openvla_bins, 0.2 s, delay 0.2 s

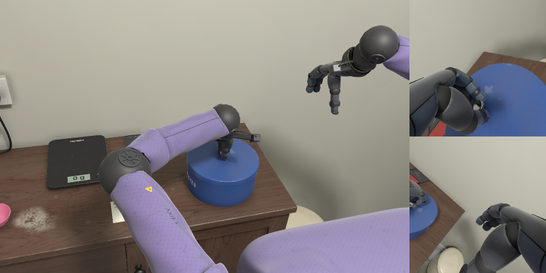R 284 -92 944, -6 81 59, -27 -58 77, 83, tips 17 -11 104, 26 92 107, 7 92 107. L 52 46 1082, -7 80 60, -2 60 -80, 11, tips 17 -29 104, 26 -55 106, 7 -55 106. Camera 784, 6 -80 -59

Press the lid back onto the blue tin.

128 128 128 128 128 128 255 128 128 128 128 128 128 128 128 128 128 132 131 128 128 128 0 128 128 128 128 128 128 128 128 128
